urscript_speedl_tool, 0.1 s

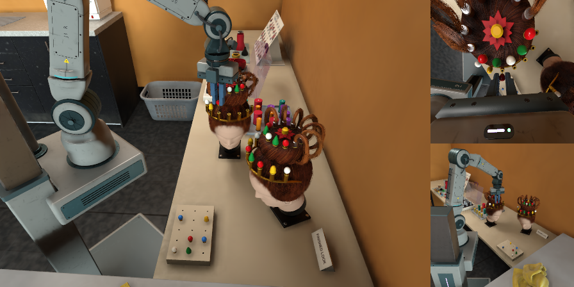R 0 410 749, 1 100 0, 90 -1 -44, 13. Base. Camera 674, -1 61 79, 100 2 0

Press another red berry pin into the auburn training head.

speedl(in_tool([0.000, -0.002, 0.071, 0.00, 0.00, 0.00]), a=5)
rq_move(255)
set_base([0.000, 0.000, 0.00])
